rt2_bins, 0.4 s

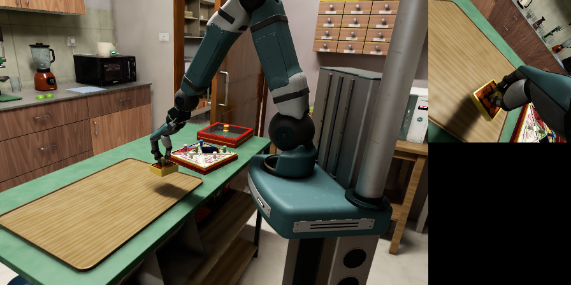R 394 -254 116, -13 4 -99, 81 -57 -13, 5, tips 16 38 124, 22 61 126, 5 55 124. Base. Camera 354 680 519, -13 -93 -34, -99 12 4

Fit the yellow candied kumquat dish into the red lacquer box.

0 85 65 128 126 124 82 255 128 128 128 128 128 128 128 128 128 128 128 128
